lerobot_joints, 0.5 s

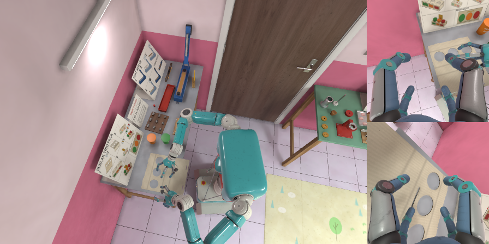R joints 66 37 -56 108 52 -61 104, 511 4 74, 44 57 -70, 87 -45 18, 85, tips 0 -52 123, 46 0 123, 0 46 123, -48 0 123. L joints 69 59 -30 121 -109 89 -4, 502 183 236, 59 -31 -75, 13 -87 47, 86, tips 0 50 124, 50 0 123, 0 -50 123, -50 0 123. Torso joints 345. Base. Camera 398 407 1625, -2 -46 -89, -100 3 1
{"right_j1.pos": 65.8, "right_j2.pos": 36.5, "right_j3.pos": -56.2, "right_j4.pos": 107.9, "right_j5.pos": 52.5, "right_j6.pos": -60.7, "right_j7.pos": 104.2, "right_grip.pos": 67, "right_thumb_x.pos": 0.0, "right_thumb_y.pos": -51.9, "right_thumb_z.pos": 123.3, "right_index_x.pos": 46.2, "right_index_y.pos": 0.0, "right_index_z.pos": 123.4, "right_middle_x.pos": 0.0, "right_middle_y.pos": 46.2, "right_middle_z.pos": 123.4, "right_ring_x.pos": -48.1, "right_ring_y.pos": 0.0, "right_ring_z.pos": 122.9, "left_j1.pos": 68.7, "left_j2.pos": 58.8, "left_j3.pos": -30.3, "left_j4.pos": 121.4, "left_j5.pos": -109.3, "left_j6.pos": 88.6, "left_j7.pos": -4.1, "left_grip.pos": 68, "left_thumb_x.pos": 0.0, "left_thumb_y.pos": 50.0, "left_thumb_z.pos": 123.6, "left_index_x.pos": 49.7, "left_index_y.pos": 0.0, "left_index_z.pos": 123.2, "left_middle_x.pos": 0.0, "left_middle_y.pos": -49.7, "left_middle_z.pos": 123.2, "left_ring_x.pos": -49.7, "left_ring_y.pos": 0.0, "left_ring_z.pos": 123.2, "t1.pos": 344.6, "forward.pos": 0.0, "left.pos": 0.0, "turn_left.pos": 0.0}

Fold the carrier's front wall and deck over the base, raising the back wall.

{"right_j1.pos": 64.8, "right_j2.pos": 42.9, "right_j3.pos": -62.8, "right_j4.pos": 128.8, "right_j5.pos": 42.3, "right_j6.pos": -69.0, "right_j7.pos": 102.6, "right_grip.pos": 60, "right_thumb_x.pos": 0.0, "right_thumb_y.pos": -45.1, "right_thumb_z.pos": 123.3, "right_index_x.pos": 44.1, "right_index_y.pos": 0.0, "right_index_z.pos": 123.2, "right_middle_x.pos": 0.0, "right_middle_y.pos": 45.0, "right_middle_z.pos": 123.6, "right_ring_x.pos": -44.6, "right_ring_y.pos": 0.0, "right_ring_z.pos": 122.9, "left_j1.pos": 68.6, "left_j2.pos": 58.8, "left_j3.pos": -30.4, "left_j4.pos": 121.5, "left_j5.pos": -109.4, "left_j6.pos": 88.6, "left_j7.pos": -4.1, "left_grip.pos": 69, "left_thumb_x.pos": 0.0, "left_thumb_y.pos": 50.1, "left_thumb_z.pos": 123.6, "left_index_x.pos": 50.1, "left_index_y.pos": 0.0, "left_index_z.pos": 123.2, "left_middle_x.pos": 0.0, "left_middle_y.pos": -50.1, "left_middle_z.pos": 123.2, "left_ring_x.pos": -50.1, "left_ring_y.pos": 0.0, "left_ring_z.pos": 123.2, "t1.pos": 345.1, "forward.pos": 0.3, "left.pos": 0.0, "turn_left.pos": 0.0}
